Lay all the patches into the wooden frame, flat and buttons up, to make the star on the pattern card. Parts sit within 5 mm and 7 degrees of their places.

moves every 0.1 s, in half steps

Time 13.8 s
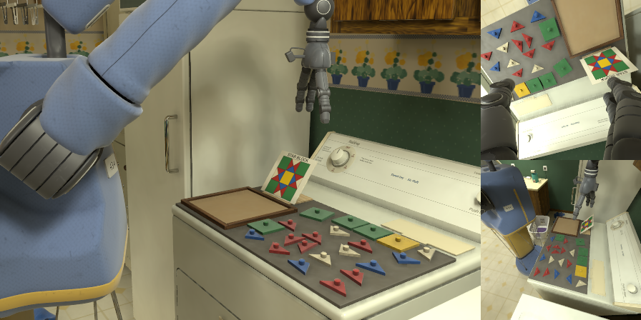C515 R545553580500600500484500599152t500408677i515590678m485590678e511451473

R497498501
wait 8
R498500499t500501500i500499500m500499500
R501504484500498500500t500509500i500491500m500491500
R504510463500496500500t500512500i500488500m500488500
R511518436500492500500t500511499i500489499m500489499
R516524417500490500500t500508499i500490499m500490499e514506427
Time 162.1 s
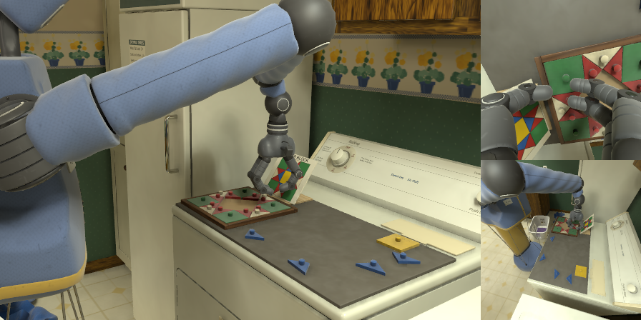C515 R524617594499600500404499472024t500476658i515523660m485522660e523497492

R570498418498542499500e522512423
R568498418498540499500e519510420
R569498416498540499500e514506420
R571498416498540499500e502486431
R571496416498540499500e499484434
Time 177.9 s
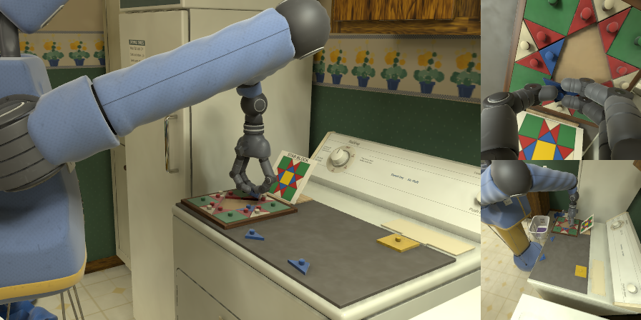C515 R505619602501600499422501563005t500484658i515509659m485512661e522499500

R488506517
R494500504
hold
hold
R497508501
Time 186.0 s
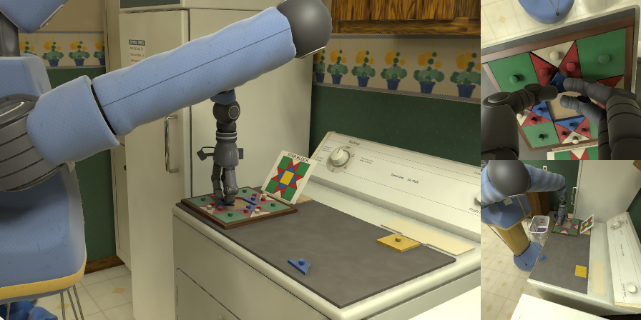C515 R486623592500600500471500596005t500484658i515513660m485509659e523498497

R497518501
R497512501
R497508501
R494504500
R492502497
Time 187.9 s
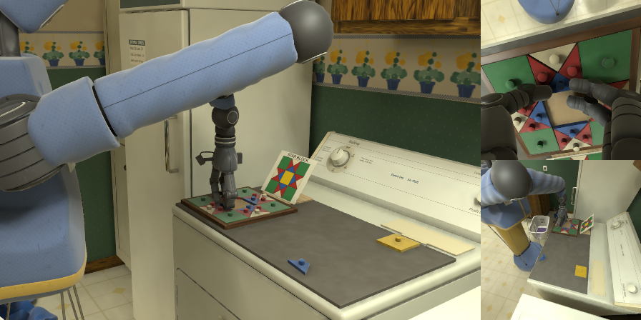C515 R485625592500600500470500595023t500475658i515521660m485520659e523500497

R499464497t500501500e493476489
R506466481500498500500m500501500
R517474462500494500500t500501500m500501500
R530482436500492500500
R538486418498490499500e513488412
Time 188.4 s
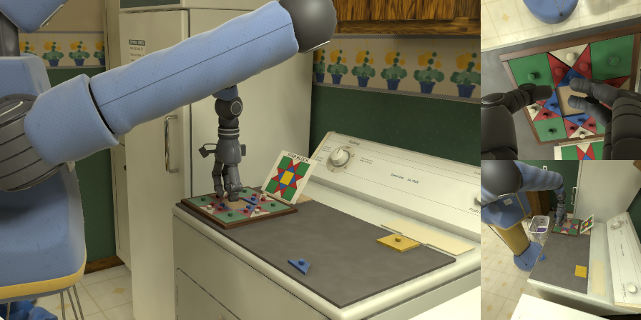C515 R489618584500600500467500594024t500476658i515522660m485522660e524495487

R545490405498488499500e511488398
R546494402498486499500e511496392
R547498400498488499500e511504387
R549498400498488499500e506506388
R549498400498488499500e501504386
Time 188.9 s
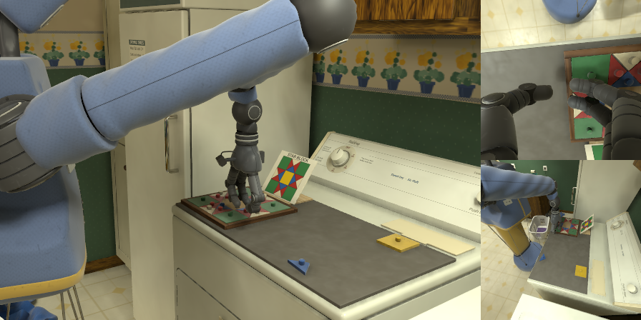C515 R501617558500600500457500590024t500476659i515522660m485522660e526494459

R547498400498486499500e494504386
R547498400498486499500e490506387
R549498400498488499500e487510388
R549496400498488499500e483512389
R547498400498488499500e478514391
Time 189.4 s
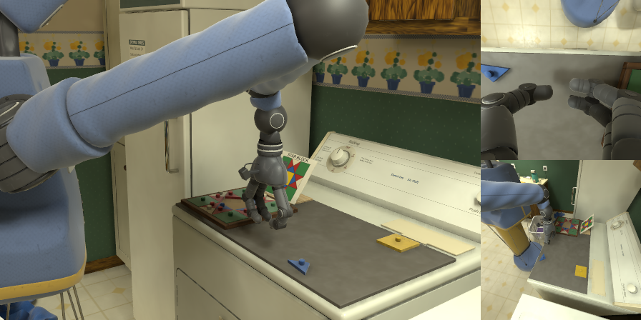C515 R515617531500600500446500584024t500476659i515522660m485522660e523496429

R547498400498488499500e473514392
R548498402498488499500e471516397
R545504410498488499500e474522409
R538514420498490499500e478526423
R526518441498492499500
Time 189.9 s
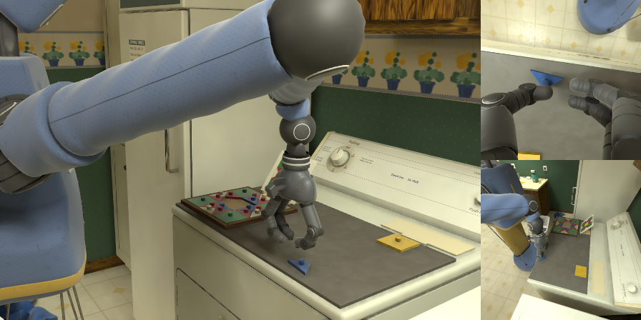C515 R527618506499600500437499578024t500476659i515522660m485522660e515500403

R517514463
R508508484
hold
hold
hold
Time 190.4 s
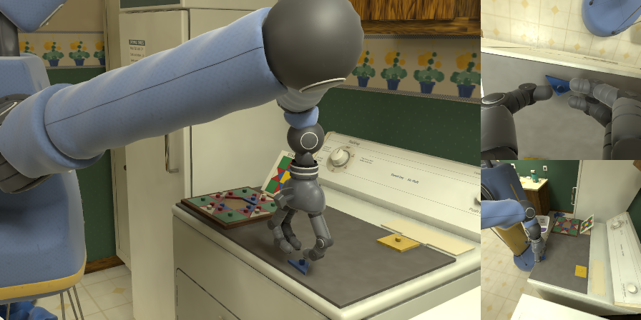C515 R529621501499600499436500577024t500476659i515522660m485522660e514503399

R497514501t500505500i500495500m500495500
R497528501500498500500
R497532503i500495500m500495500
R497522503t500503500i500495500m500495500
R497512503t500503500i500495500m500495500
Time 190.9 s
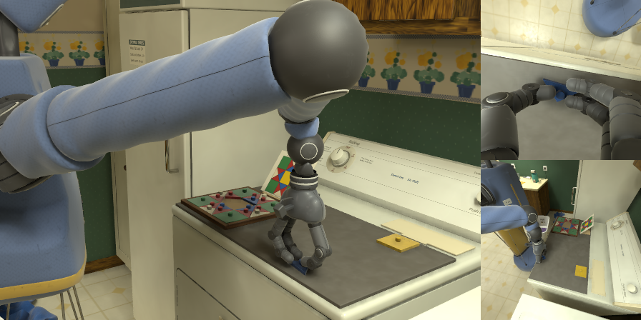C515 R529626501499600499435500576014t500481659i515517660m485517660e516506400

Rt500503500i500495500m500495500
Rt500504500i500495500m500495500
Rt500499500i500495500m500501500
Ri500495500
Rt500501499i500500499m500498499
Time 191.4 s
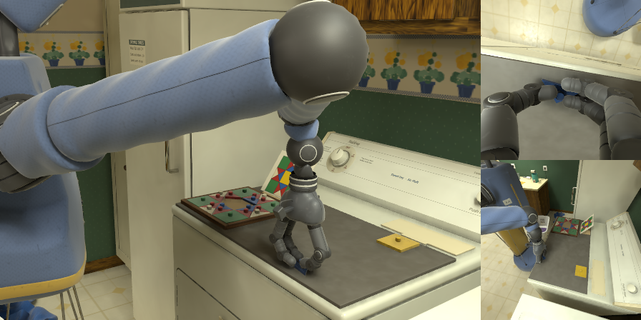C515 R529627501499600499435500576006t500483659i515510660m485514660e516506400

Rt500504499i500500499m500496499
R497496501t500504499
R497490501
R497480501m500496499e493490496
R497468501i500499500m500496498e489482494
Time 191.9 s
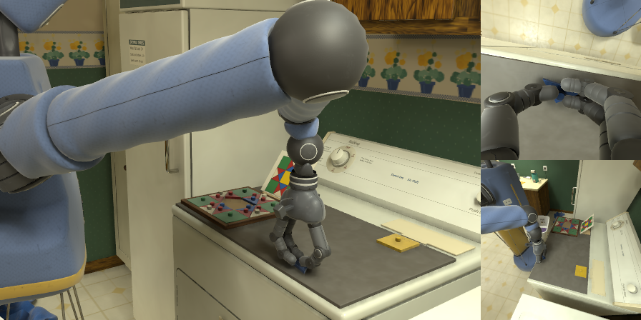C515 R529626501499600500435500576004t500485659i515509659m485513661e516505400

R496458505499498497500
R489460520498490499500
R481468542500480500500
R472476569500468500500
R464482587500460500500e524474580
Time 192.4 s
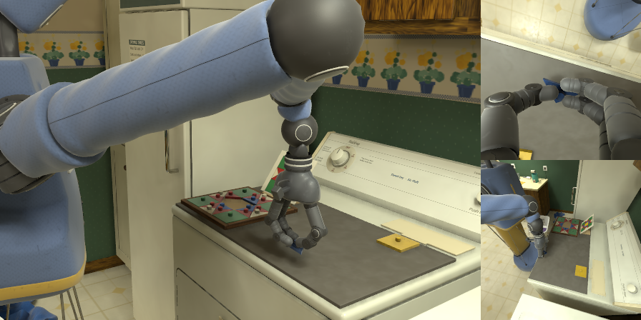C515 R526618509500600499426500567004t500485659i515508659m485513660e516499407

R459490602500454500500e526474598
R457494608500450500500e526480604
R455498607500448500500e523486605
R455496607502450501500e520488604
R455498607502450501500e515490604
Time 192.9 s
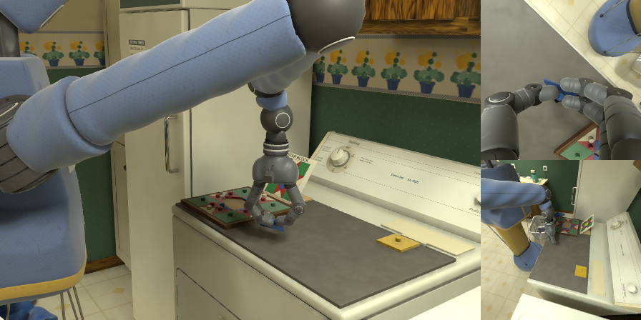C515 R516617536500600499404500528004t500485659i515508659m485513660e523492436

R455496607502448501500e510490607
R457496608502448501500e506492608
R457498608502450501500e502494606
R457498608503450499500e497496607
R455498607503450499500e491496607
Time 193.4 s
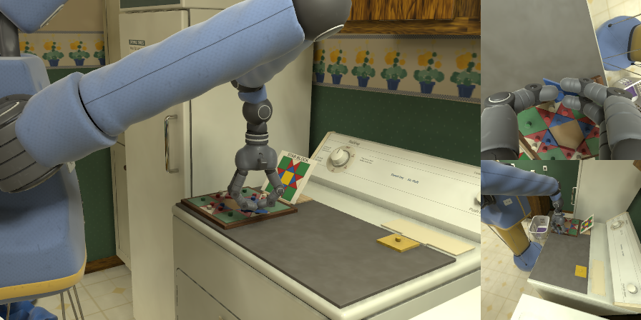C515 R505617565500600499402500482004t500485659i515508659m485513660e523489466

R455496607502450501500e487496606
R455498607502450501500e483498606
R457498608503450499500e477496604
R458500606503450499500e473500603
R460504600503452499500e472502596
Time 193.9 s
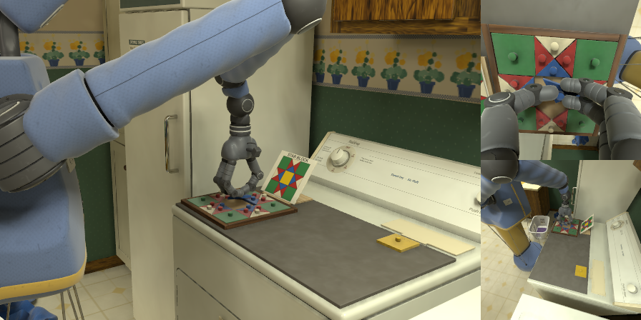C515 R495617593500600500420500440004t500485659i515508659m485513660e518487495

R464510587502458501500
R472512564502470501500
R482512540503482499500
R491506520503490499500
hold
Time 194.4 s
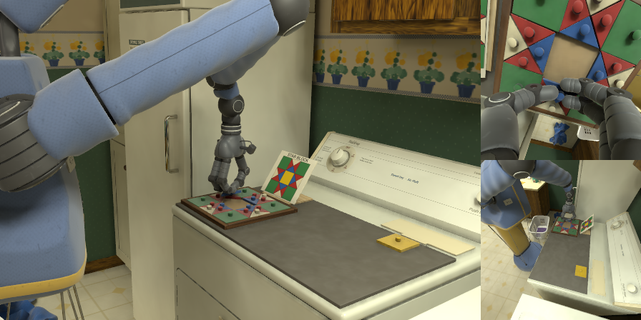C515 R489620608500600500437500422004t500485659i515508659m485513660e513488510

hold
hold
R497508501500502500500
R497518501
R497522501
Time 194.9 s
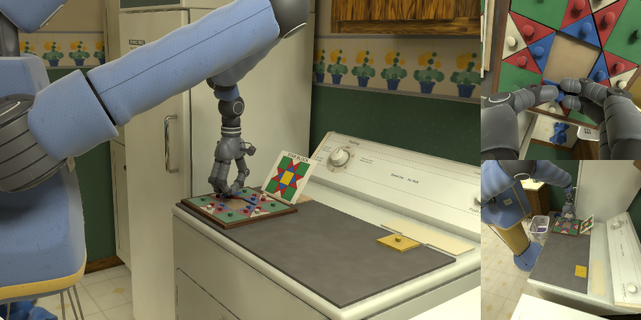C515 R489621608500600501437500422004t500485659i515508659m485513660e514490511

R497520501
R497514501
R497508501
R495504503
R494502504
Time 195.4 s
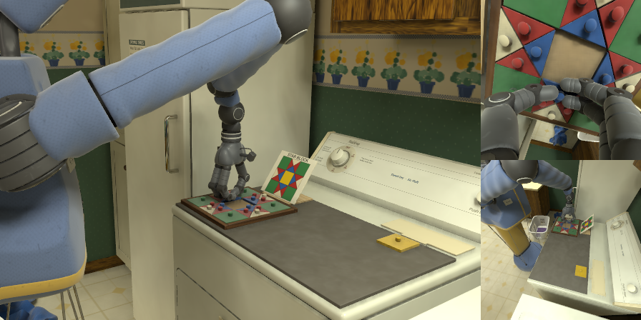C515 R489626608500600501437500423004t500485659i515508659m485513660e515492512

R494500506
R496500505
R497500503
hold
hold
